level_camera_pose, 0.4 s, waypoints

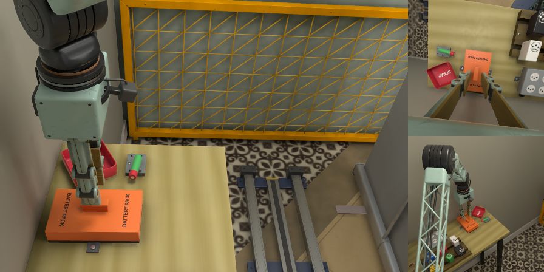R -160 601 504, 0 100 0, 3 0 -100, 34. Camera 711, 4 68 73, 100 -6 0
R460650376500600500503500400034

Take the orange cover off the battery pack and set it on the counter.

R459661376500600500503500400034
